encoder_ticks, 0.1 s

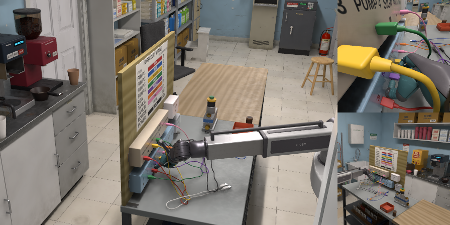R joints -22 86 214 -47 -72 140, 830 154 60, 65 6 -75, -5 -99 -12, 9, tips 17 28 103, 17 69 105, 7 35 81, -8 30 77, -18 32 70. Torso joints 628. Base. Camera 366 1699 1028, 24 -89 -40, -96 -27 2
1803,3021,214,1515,1228,3643,9,17,28,103,17,69,105,7,35,81,-8,30,77,-18,32,70,628,0,0,2048

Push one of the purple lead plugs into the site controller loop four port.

1803,3021,214,1515,1229,3644,11,17,26,104,17,69,106,7,36,84,-9,33,82,-18,33,72,628,0,0,2048
